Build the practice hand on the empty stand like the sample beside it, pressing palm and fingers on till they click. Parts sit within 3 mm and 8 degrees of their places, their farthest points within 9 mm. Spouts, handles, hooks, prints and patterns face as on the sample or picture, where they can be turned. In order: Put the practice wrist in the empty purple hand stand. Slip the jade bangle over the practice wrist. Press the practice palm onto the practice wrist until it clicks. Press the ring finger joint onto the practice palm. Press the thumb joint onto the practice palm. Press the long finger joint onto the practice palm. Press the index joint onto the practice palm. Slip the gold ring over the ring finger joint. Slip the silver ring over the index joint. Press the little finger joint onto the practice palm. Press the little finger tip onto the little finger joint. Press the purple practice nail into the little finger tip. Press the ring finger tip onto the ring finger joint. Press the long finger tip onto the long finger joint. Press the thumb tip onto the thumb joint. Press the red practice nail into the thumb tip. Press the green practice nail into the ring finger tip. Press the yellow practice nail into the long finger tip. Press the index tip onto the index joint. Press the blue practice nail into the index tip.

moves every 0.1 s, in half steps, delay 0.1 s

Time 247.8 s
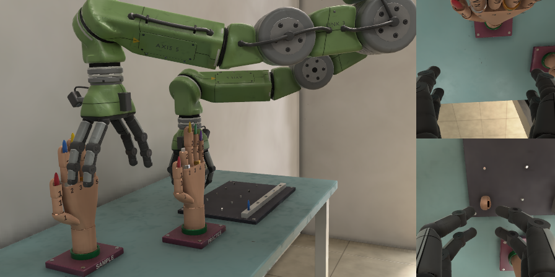C509 R487576529500600500589500454028t518478647i518522647m482522646r482478646e564504531 L458543440501600500553500585126t518574647i518426647m482426647r482574647e534488446

R504538499
R502532499
R503520501
R503508501
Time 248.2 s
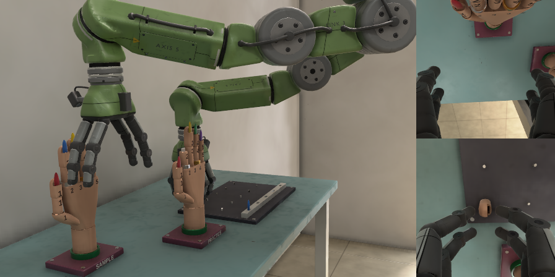C509 R488583529501600500589499455028t518478647i518522647m482522646r482478646e563505531 L458543440501600500553500585126t518574647i518426647m482426647r482574647e534488446

hold
hold
Rt500503500i500497500m500498500r500502500
Rt500505500i500495500m500495500r500504500
Ri500495500r500504500
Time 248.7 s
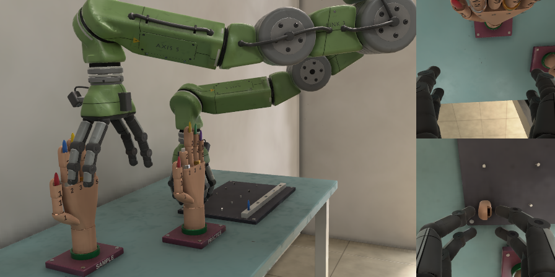C509 R488585529500600500589500455027t518478646i518522647m482522646r482478646e563505531 L458543440501600500553500585126t518574647i518426647m482426647r482574647e534488446

Rt500505500i500495500m500495500r500504500
Rt500505500i500495500m500495500r500504500
Rt500505500i500495500m500495500r500504500
Rt500499500i500499500m500495500r500504500
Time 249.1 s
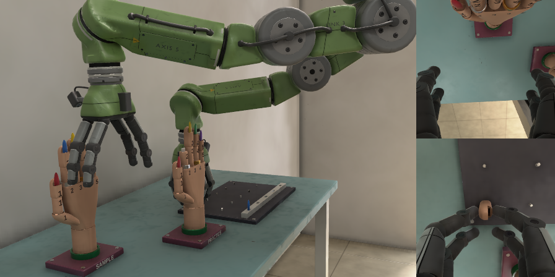C509 R487585529500600500589500455016t518484647i518516647m482516647r482483646e563505531 L458543440501600500553500585126t518574647i518426647m482426647r482574647e534488446

Ri500500499m500495500r500505500
Rm500495500
Rm500495500r500505500
Rt500501500m500495500r500505500
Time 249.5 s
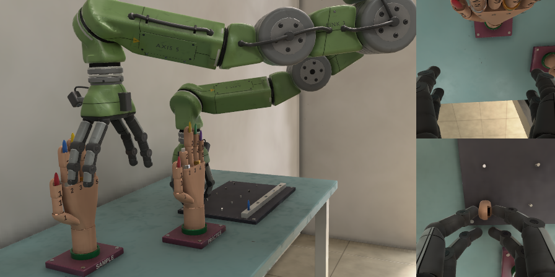C509 R488585529500600500589500455017t518483647i518516647m482511647r482487646e563505531 L458543440501600500553500585126t518574647i518426647m482426647r482574647e534488446

Rm500495500r500505500
Rr500505500
Rt500502500i500499500m500499500r500501500
Rt500507498i500492497m500492496r500508496
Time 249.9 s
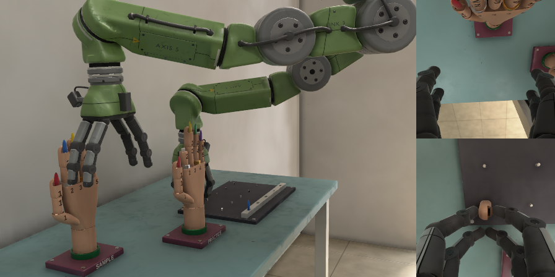C509 R487585529500600500589500455017t518483647i518517646m482506647r482492647e563505531 L458543440501600500553500585126t518574647i518426647m482426647r482574647e534488446

Rt500512495i500484494m500485492r500514492
Rt500514494i500480491m500480489r500519490
R503490501m500481490
R503482501i500480492m500481490r500518491
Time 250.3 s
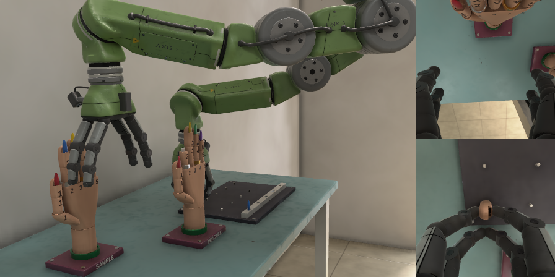C509 R487585529500600500589500455013t518486646i518515646m482505646r482494646e563505531 L458543440501600500553500585126t518574647i518426647m482426647r482574647e534488446

R504472499
R503464497
R499448490t500513494
R492430482
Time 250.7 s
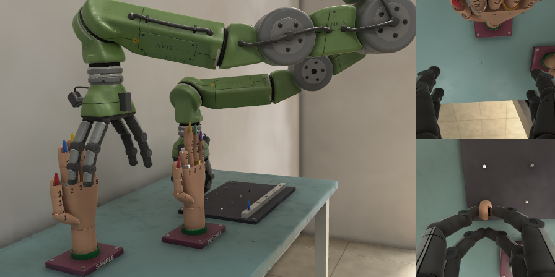C509 R488580529500600500589500455013t518486646i518515646m482504646r482494646e564505531 L458543440501600500553500585126t518574647i518426647m482426647r482574647e534488446

R484420465
R477414451500502500500
R474414441
R472418435
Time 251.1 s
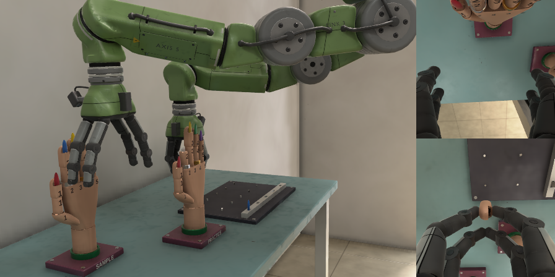C509 R484564522499600500589500454013t518486646i518515646m482504646r482494646e562500528 L458543440501600500553500585126t518574647i518426647m482426647r482574647e534488446

R472424433
R473426431
R476428426
R477430423
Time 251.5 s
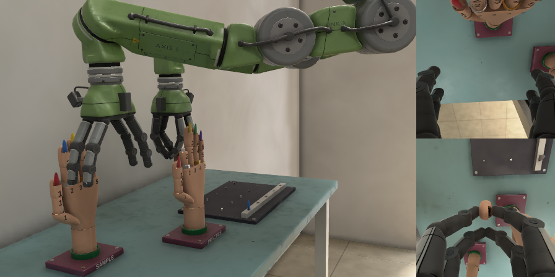C509 R477548508500600500589500454013t518486646i518515646m482504646r482494646e554490521 L458543440501600500553500585126t518574647i518426647m482426647r482574647e534488446

R483432422500502500500
R488432420
R506440416e488448456 Le496502499
R524452419e498474473 Le497494499
